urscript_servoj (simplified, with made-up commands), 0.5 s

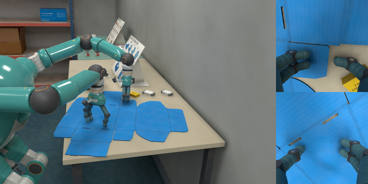R joints 127 56 -76 100 -80 92 102, 517 -82 19, -1 -1 -100, -87 49 0, 73, tips 0 -45 145, 12 46 147, -12 44 146. L joints 140 62 -110 75 -59 74 124, 631 201 3, 0 -11 -99, 0 99 -11, 43, tips 0 31 130, 12 -29 131, -12 -29 131. Torso joints 279. Base. Camera 725 -1102 591, -2 93 -38, 100 4 3
right: servoj([2.2100, 0.9746, -1.3334, 1.7445, -1.3877, 1.6051, 1.7810])
right: rq_move(107)
right: set_thumb([0.000, -0.045, 0.145])
right: set_index([0.012, 0.046, 0.147])
right: set_middle([-0.012, 0.044, 0.146])
left: servoj([2.4358, 1.0823, -1.9128, 1.3121, -1.0344, 1.2845, 2.1695])
left: rq_move(168)
left: set_thumb([0.000, 0.031, 0.130])
left: set_index([0.012, -0.029, 0.131])
left: set_middle([-0.012, -0.029, 0.131])
set_torso([0.279])
set_base([0.000, 0.000, 0.0000])

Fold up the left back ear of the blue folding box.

right: servoj([2.1954, 0.9689, -1.3437, 1.7497, -1.4083, 1.5907, 1.7842])
right: rq_move(105)
right: set_index([0.012, 0.043, 0.147])
right: set_middle([-0.012, 0.049, 0.147])
left: servoj([2.4353, 1.0495, -1.9068, 1.3147, -1.0343, 1.2751, 2.2040])
left: rq_move(167)
left: set_index([0.012, -0.030, 0.131])
left: set_middle([-0.012, -0.030, 0.131])
